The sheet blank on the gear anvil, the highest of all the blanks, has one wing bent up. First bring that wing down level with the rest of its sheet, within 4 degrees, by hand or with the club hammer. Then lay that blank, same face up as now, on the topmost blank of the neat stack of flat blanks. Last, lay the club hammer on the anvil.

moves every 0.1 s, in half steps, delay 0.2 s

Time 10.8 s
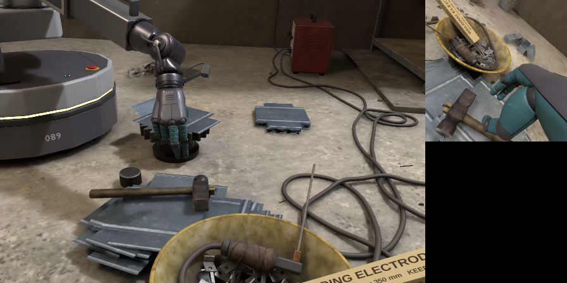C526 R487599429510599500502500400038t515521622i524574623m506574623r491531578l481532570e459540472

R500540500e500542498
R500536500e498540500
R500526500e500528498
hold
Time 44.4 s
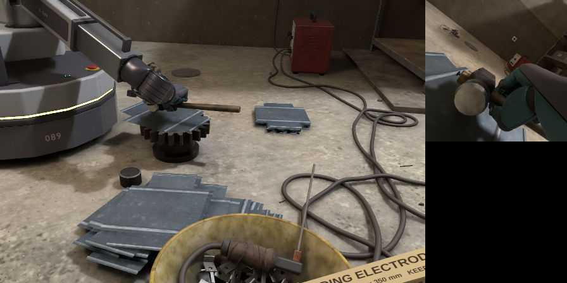C526 R468599521509591541523458588000t517546617i524556621m507547617r492529563l482531557e444558488

R435412520482504484500
R437412519480504484500
R439414519480504484500i498484494m499494496
R456436513487502489500
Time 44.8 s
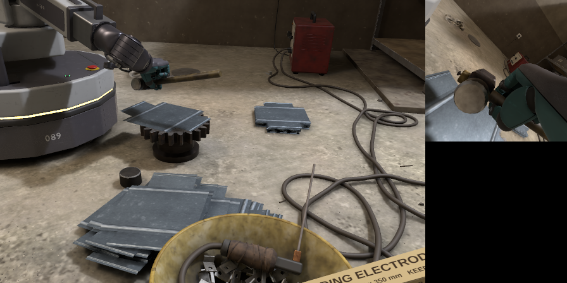C526 R456583524522593528521467592000t517546617i523558622m505547616r492529563l482531557e425538499

R481470505
Ri497489496m498492494
hold
hold
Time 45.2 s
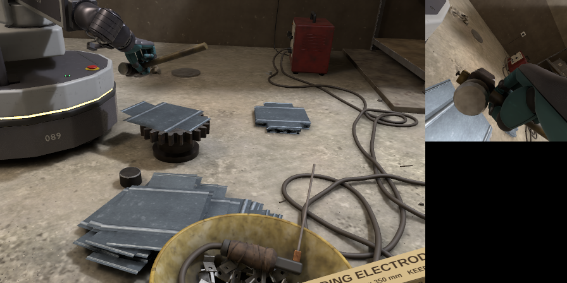C526 R451575525528593522520472594000t517546617i525557622m506547616r492529563l482531557e416530503

R493510514498496511500i497487496m499493496
R483538533493488522500
R474560547489482531500
R470564554487482534500
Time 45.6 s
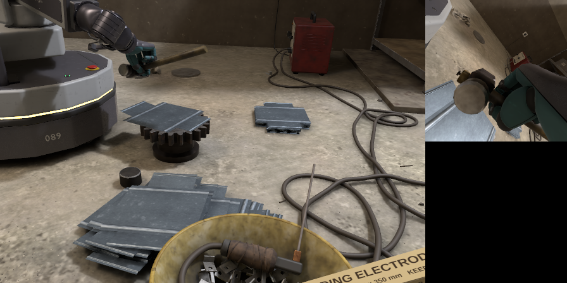C526 R449580528521596521518475595000t517545617i524558622m505547617r492529563l482531557e418533506

R466564557487482534500
R464562556487482534500
R467556545490486527500
R478546528495492515500
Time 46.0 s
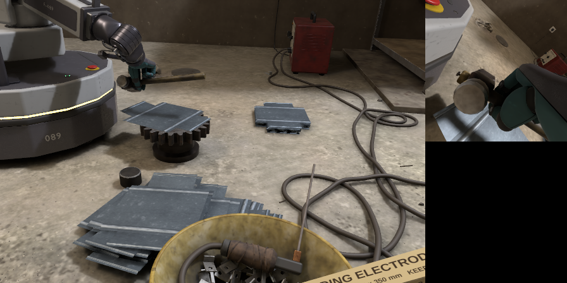C526 R440598541492599511507489599000t517545617i524558622m505547617r492529563l482530557e424542518

R489536513
R495526505
R503516497500500502500
R510510491
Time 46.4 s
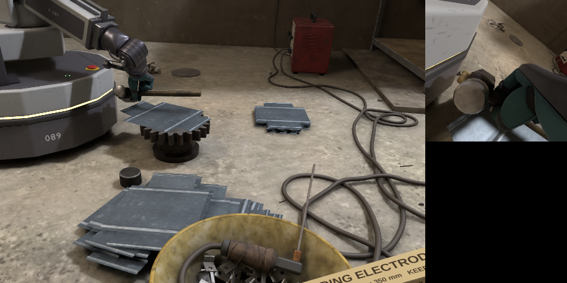C526 R437607544489599510505491599000t517545617i524558622m505547617r492529563l482530557e425549522

R520502487
R525496484
R528492479
R528492479
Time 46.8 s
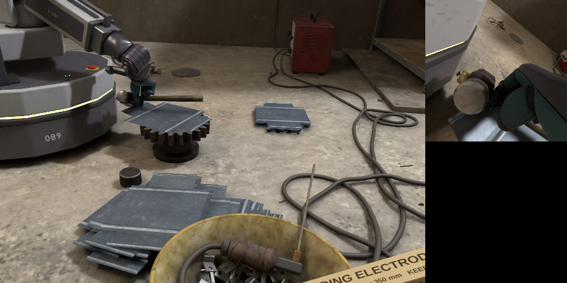C526 R440609541489599510505491599000t517545617i524558622m505547617r492529563l482530557e428552520

R526490481
R525488484
R516478488t502525484i497486495m500494495
R505462495
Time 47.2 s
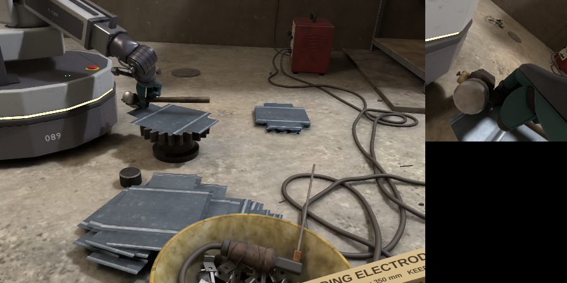C526 R446608537489599510505491599000t517545617i524558622m505547617r492529563l482530557e434552516

R499442494503506493500m500496497
R502424483508512482500m502500500
R504412472512516474500
R507408468514518474500t502525485m501496497
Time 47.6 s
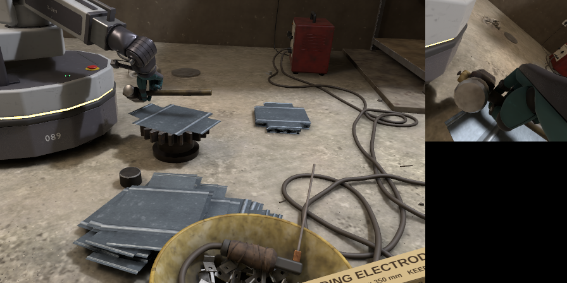C526 R447595534499599514510486599000t517546617i525558622m505548617r492529563l482531557e430543514

R507408468514518472500m499492494
R509408467514518472500
R508432473510512481500i497487496m499491494
R505468486504506493500m498490493
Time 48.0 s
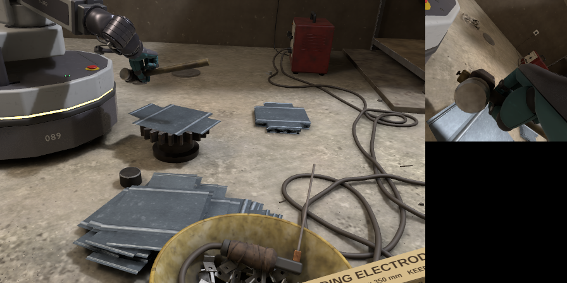C526 R450576527523595522519473595000t518546617i525557622m507548617r492529563l482531557e419531506

hold
R500494502m500494496
R500494500
R499564502502500501500m500496497
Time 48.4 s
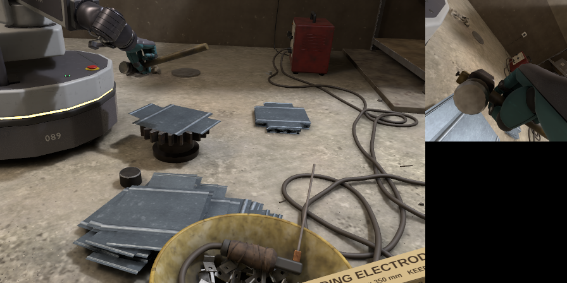C526 R451575527525594523519472594000t517545617i526558622m504547616r492529563l482531557e417530504

R500674502508498498500m502500500
R502722501510498498500t504527483i495482493m502496497
R500640500
R498538500
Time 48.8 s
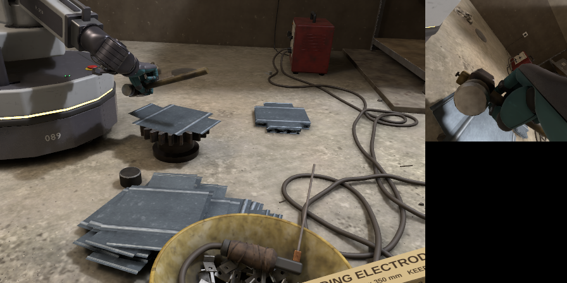C526 R451610528527592528518466592000t518546616i527557622m506548616r492529563l482530556e419557502

R498470499t503523485m499494497
R498430499
R497392497t503525484i493485494
R494374493
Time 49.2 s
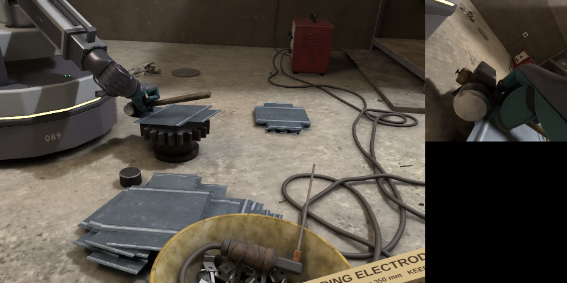C526 R451602527527592527518467593000t518547616i527556621m504547616r492529563l482531557e419556502

R492370492
R492380494
R495426497
hold
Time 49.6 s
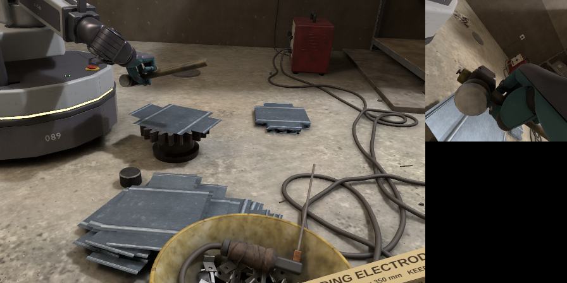C526 R449577525528592527518468593000t517547616i523557622m504547616r492529563l482531557e416534502

hold
hold
R506614501498502499500
R511732504497506495500
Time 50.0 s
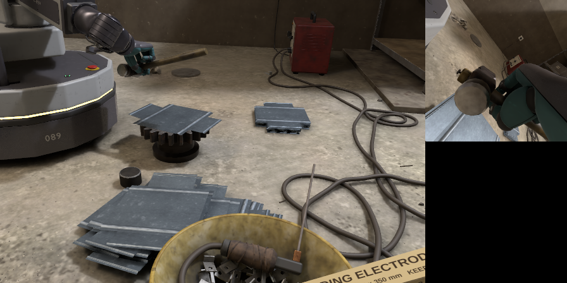C526 R450578526528592527518468593000t517548616i522557622m504547616r492529563l482531557e416532502

R507704504497506497500t503525484i497481492m501494496
R500588502
R498492499494500501500
R496456501i493483493m499495497
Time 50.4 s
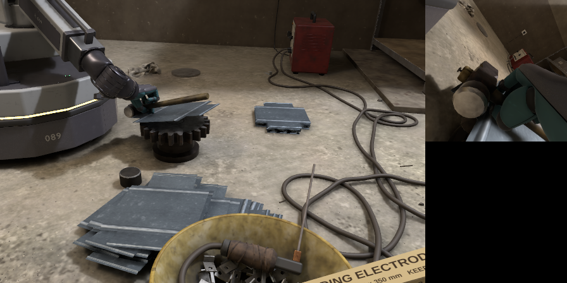C526 R451610526532591526520467592000t519548616i527556621m506547616r492529563l482531556e417561502

R498412499t503525484i492486495
R495380495
R492368492i495481493
R494372491
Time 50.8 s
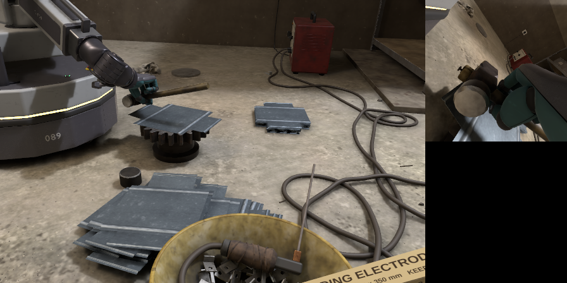C526 R451595526532592523520470593000t518548616i522558622m507547616r492529563l482531557e415547503

R498410492t502526483i499479491
R501460496
hold
R500494500i499481493m499494497
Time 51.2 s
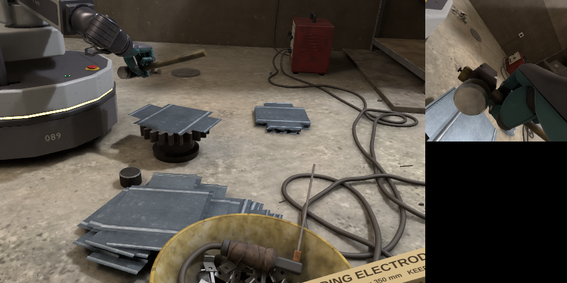C526 R450577524532592523520470593000t518547616i521557621m506547616r492529563l482531556e414532502

R498496500
R499578506498498499500
R505694513492492492500i497483493m502497497
R505712513489490490500t504527483i496482493m502495497
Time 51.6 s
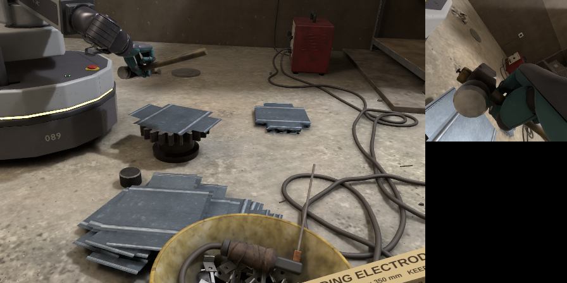C526 R450590525533592522518471594000t517546617i524556622m504546617r492529563l482531556e414538503

R500614508
R498506500
R499496504500500502500
Rt503527483i499480492m499494497
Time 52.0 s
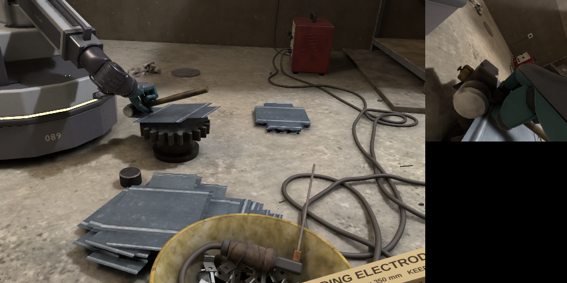C526 R451609526536591521514472595000t518547616i521557622m506546617r492529563l482530556e416558503

R500496500
hold
hold
hold
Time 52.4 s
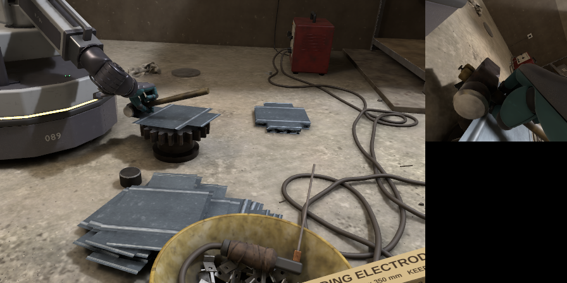C526 R451609526536591522514472595000t518548616i521557622m504545617r492529563l482530556e416559503

R500464500
R500428500
R501402498t503528481m501495496
R505392495
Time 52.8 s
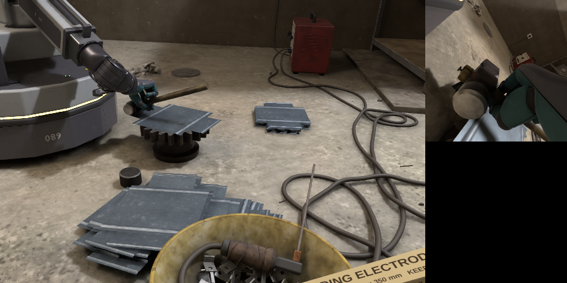C526 R451602526537591521514472595000t518547617i521557622m504545617r492529563l482530556e416553504

R507388494500498502500
R505396497
R503434497
hold
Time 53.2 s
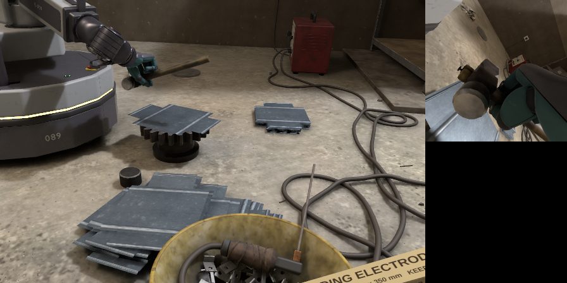C526 R452580525537591521513473595000t518548616i521557622m506546617r492529563l482531557e416535504

R500494500
hold
R502492500499500502500
R512490499493498497500
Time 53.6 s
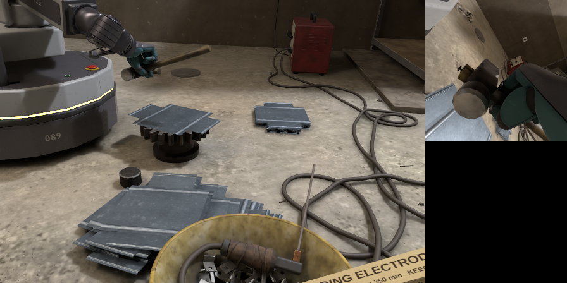C526 R453578525537591521513472595000t518548616i521557622m506546617r492529563l482531557e416533504

R522488499489496490500
R526486498487496487500
R525508500487496487500
R496604517492498492500
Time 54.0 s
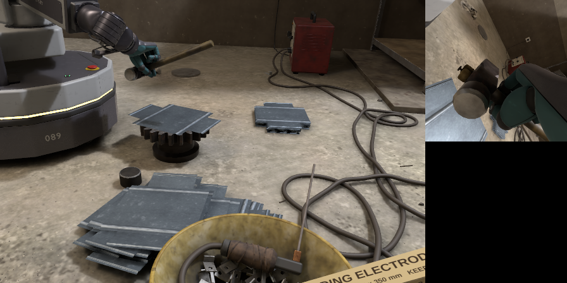C526 R457577524543589516509479597000t518548616i521557622m506546617r492529563l482531557e418531505

R465706533
R456694533499500502500t503527483m499494496
R474596519
R492502502
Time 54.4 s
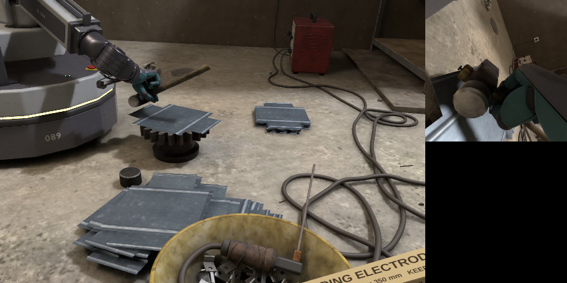C526 R453610530548587514507481598000t518549616i521558622m505545616r492529563l482531556e414557510

R505464495
R514420489i499478491m500494496
R524386480
R527376477
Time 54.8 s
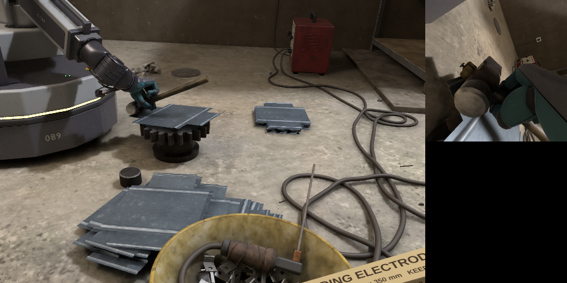C526 R454603529547587512507482598000t518549616i521557622m505545616r492529563l482531556e414551509

R526378479
R515398486
R506444492t504527482i498480492
hold
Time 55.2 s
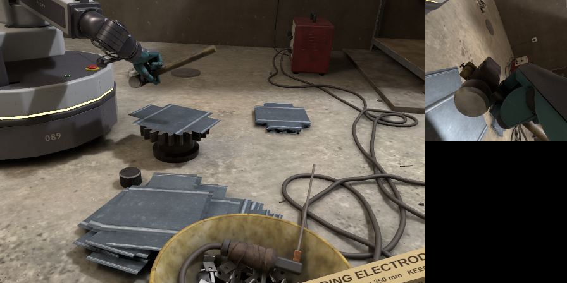C526 R459577524547588512507483598000t518549616i522557622m505545616r492529563l482531556e418532506

hold
hold
R503504469503516505500
R506514437504530509500
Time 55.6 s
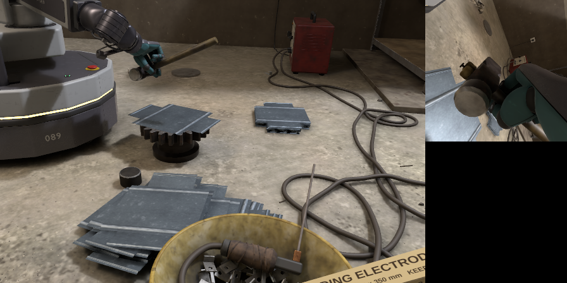C526 R459577524547588512508483598000t518549616i522558622m505545616r492529563l482531556e418531506

R508518422503536512500
R508522422503538512500
R508522422505540511500
R508518422505538511500
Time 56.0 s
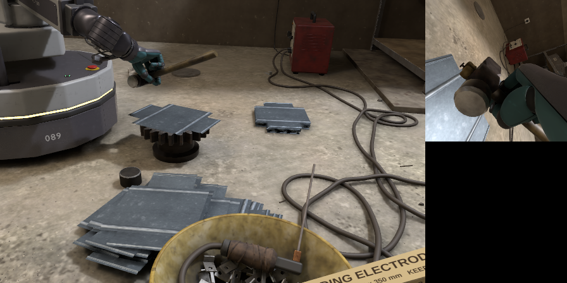C526 R461584507543590502535481592000t518549616i522558622m505545616r492529563l482531556e416535497

R508516420505538511500
R508516422504538509500
R508516422506540509500
R510516420508540508500
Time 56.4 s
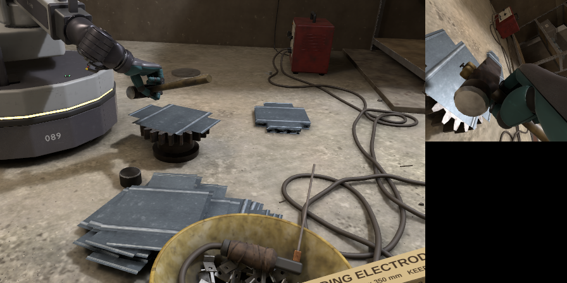C526 R463588492538592495557481580000t518549616i522558622m505545616r492529563l482531556e415539488

R510516422508538508500i497478491m500495497
R508516422508538506500
R508514422508538506500
R508514420508538506500
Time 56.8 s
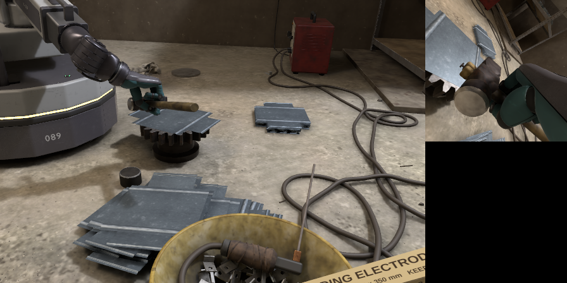C526 R465594472531595490580480557000t518549617i524557622m505545616r492529563l482531556e414543479

R510514420507538504500
R510516420509540504500
R510516420511540504500
R508514420511538502500t504527481
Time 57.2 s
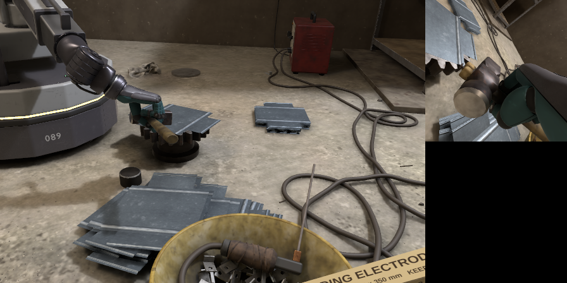C526 R467599457525596488592480534000t518549617i524557622m505545616r492529563l482531556e415548470

R508514422509538502500
R510514420509538502500
R510514420510538500500
R508514420510538498500
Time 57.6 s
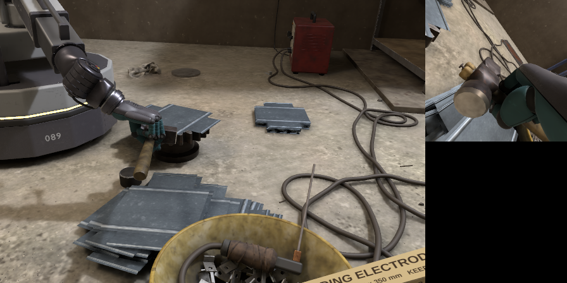C526 R468604440521597488598480506000t518549616i524557622m505545616r492529563l482531556e418552460

R508514422510538498500
R509518426510536498500
R509528440510530498500
R504540458508522500500i495478490
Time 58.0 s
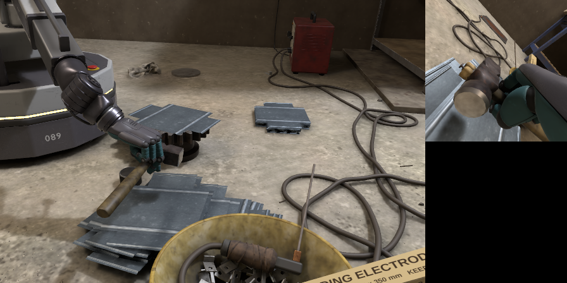C526 R470610423519598489595480478000t518549616i524557622m505545616r492529563l482531556e421557451

R503546477509512502500
R502546489507504504500t505528480
R500538498508502506500
R498526500508500508500
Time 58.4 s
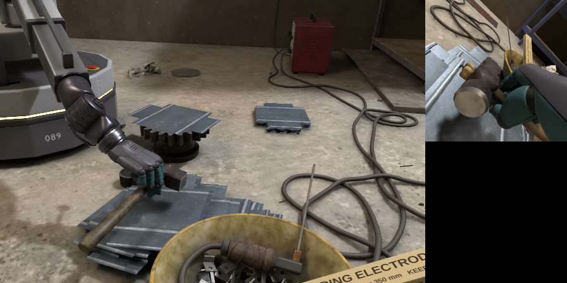C526 R471623417515599494593484468000t518549616i524556621m505545616r492529563l482531556e423567446

R499518502509500510500
R500516502509500510500
R500506500506500507500
hold
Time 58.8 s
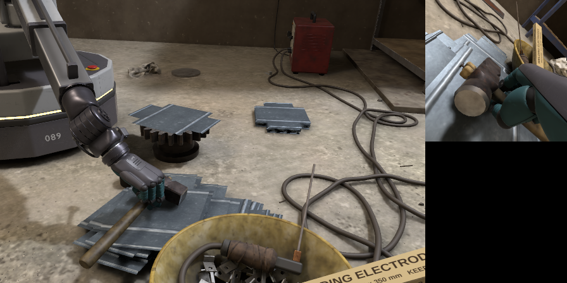C526 R470628418508600498594492467000t518549616i524556621m505545616r492529563l482531556e426570444

hold
Ri495478490m500494496
R500504500t504522486i496483493m500496497
R500504500t501508496i499494498m500499499l501500500
R500502502t500500499i500501500m500501500l500500501
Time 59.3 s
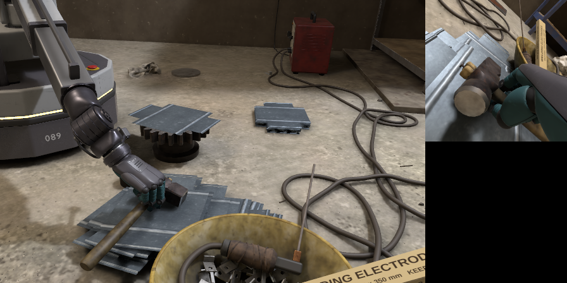C526 R470628417507600499594493467000t519549617i525556621m505545616r492529563l482531556e426570443

R501500504502498500500t500501499l500500501
R500496500t500501499i500502500m500501500l501500500
R500480500i500502501m500501500l501500500
R500458500t501504498i500504501m500501499
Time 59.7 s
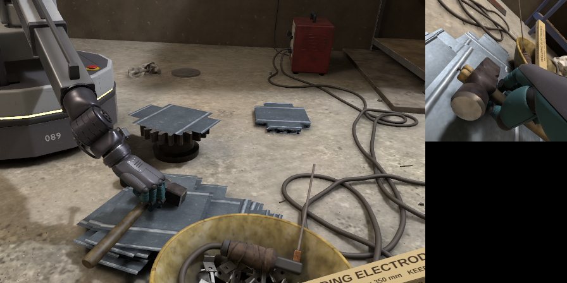C526 R470628418508600499594492467000t518542618i525556621m505547617r492529563l482530557e426570443

R500440500t500497500i500509501m500510501r500500503l501500504
R500430500t499491500i499516500m500518502r500501508l500501508
R500422500t499487500i499519499m501523502r500501506
R500420500t498486500i498514500m501522501r499502509l500502511
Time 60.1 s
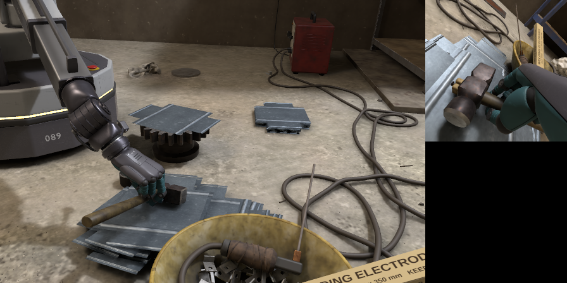C526 R470620418508600499594492467014t517532621i526565623m505558620r492529565l482530558e426561444

R500450502t499490500i499504500m501512501r499501507l500501507
R500484502t499497501i499498501m501500501
R500498500t500501501i500496500m500495501r500501502l501501502
Ri500497500
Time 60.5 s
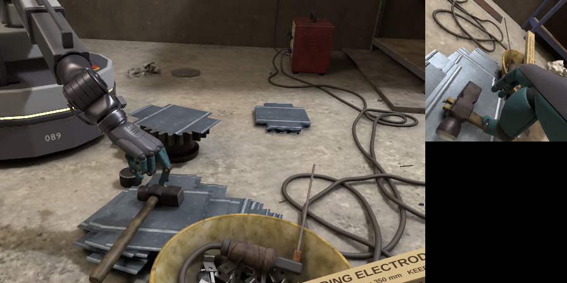C526 R470608418508600499594493467048t515518621i524580623m506581622r491531576l481531569e426552444

Ri500497500r500500501
hold
R500498500i500499500
Rl500500501
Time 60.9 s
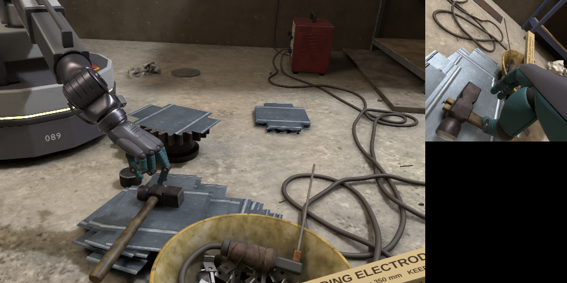C526 R470608418508600500594493467041t515520622i524575623m506576623r491531578l482532570e426552444

hold
R500498500
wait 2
Rt500499500i500502500
Rt500493501i500509500m500505501r499501505l500501502
Rt500483502i499518499m500514502r498510524l499505514
Rt500476501i498523497m499523501r496539541l494524531
Rt500478499i498518496m498523499r497563534l491554529
Rr499556516l492560512
